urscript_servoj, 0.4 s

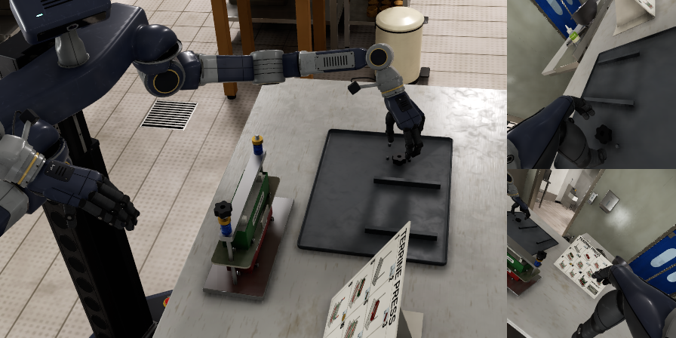R joints 83 97 -28 99 108 -100 7, 371 -325 391, 18 8 -98, 91 38 20, 96, tips 15 -12 123, 21 106 124, 4 106 125, -13 107 122, -28 104 102. L joints 52 75 -58 40 83 -73 -51, 623 454 62, 0 1 -100, -86 51 0, 63, tips 15 -7 124, 24 -86 125, 6 -86 126, -10 -40 66, -21 -39 60. Torso joints 585. Base. Camera 1066 -862 1151, -44 63 -64, 86 50 -10
servoj([1.4423, 1.6847, -0.4882, 1.7227, 1.8839, -1.7515, 0.1225]) # right
rq_move(0) # right
set_thumb([0.015, -0.012, 0.123]) # right
set_index([0.021, 0.106, 0.124]) # right
set_middle([0.004, 0.106, 0.125]) # right
set_ring([-0.013, 0.107, 0.122]) # right
set_little([-0.028, 0.104, 0.102]) # right
servoj([0.9037, 1.3107, -1.0077, 0.7051, 1.4561, -1.2809, -0.8903]) # left
rq_move(86) # left
set_thumb([0.015, -0.007, 0.124]) # left
set_index([0.024, -0.086, 0.125]) # left
set_middle([0.006, -0.086, 0.126]) # left
set_ring([-0.010, -0.040, 0.066]) # left
set_little([-0.021, -0.039, 0.060]) # left
set_torso([0.585])
set_base([0.000, 0.000, 0.0000])

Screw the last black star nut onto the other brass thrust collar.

servoj([0.9045, 1.2454, -1.0023, 0.6969, 1.4403, -1.2350, -0.9305]) # left
rq_move(130) # left
set_thumb([0.015, -0.015, 0.125]) # left
set_index([0.024, -0.075, 0.126]) # left
set_middle([0.006, -0.077, 0.126]) # left
set_base([0.000, 0.000, -0.0003])
